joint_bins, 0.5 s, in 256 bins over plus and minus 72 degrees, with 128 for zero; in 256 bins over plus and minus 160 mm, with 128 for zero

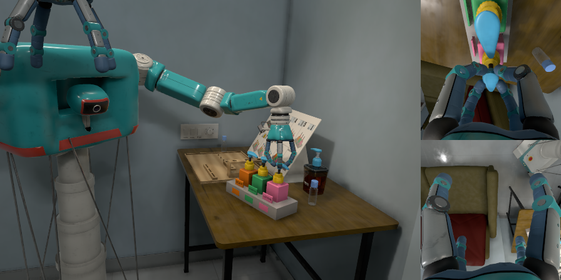R joints 111 63 -83 71 -68 106 123, 513 -319 1215, 0 0 -100, 0 100 0, 126, tips 0 -73 123, 72 0 123, 0 72 123, -72 0 123. L joints 58 36 -26 59 -127 97 128, 608 326 913, 11 -8 -99, -34 93 -11, 22, tips 0 15 123, 16 0 123, 0 -20 123, -20 0 123. Torso joints 458. Base. Camera 895 -562 1222, -51 82 -26, 84 53 3

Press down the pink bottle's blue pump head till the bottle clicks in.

128 128 128 128 128 128 128 255 128 128 128 128 128 128 128 128 128 128 128 128 129 129 128 129 129 130 129 81 128 140 129 140 128 130 129 116 130 117 128 130 128 128 128 128
